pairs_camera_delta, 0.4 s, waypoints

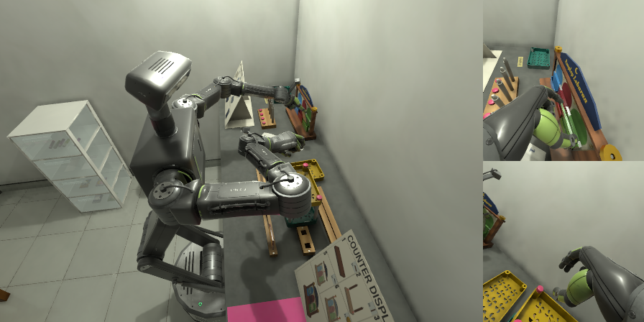R 208 -44 953, 59 44 68, 73 -64 -22, 39, tips 15 20 124, 23 74 125, 7 74 125, -10 40 66, -21 39 59. L 347 -301 1370, 76 51 40, 7 54 -84, 46, tips 15 -5 124, 15 -89 125, 6 -45 64, -10 -42 58, -22 -41 53. Base. Camera 925, -8 -72 -69

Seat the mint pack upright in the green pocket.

R: position x=+0 y=+0 z=+0 grip=+1 thumb thumb_x=+0 thumb_y=+0 thumb_z=+0 ring ring_x=+0 ring_y=+0 ring_z=-1 little little_x=+0 little_y=+0 little_z=-1 | L: position x=+0 y=+0 z=-2 rotation rx=+1.4 ry=-0.4 rz=-0.4 grip=-15 thumb thumb_x=+0 thumb_y=-7 thumb_z=+0 index index_x=+0 index_y=+7 index_z=+0 middle middle_x=+0 middle_y=+0 middle_z=+0 ring ring_x=+0 ring_y=+0 ring_z=+0 little little_x=+1 little_y=+0 little_z=+0 | base forward=+0 left=+0 turn_left=+0.0
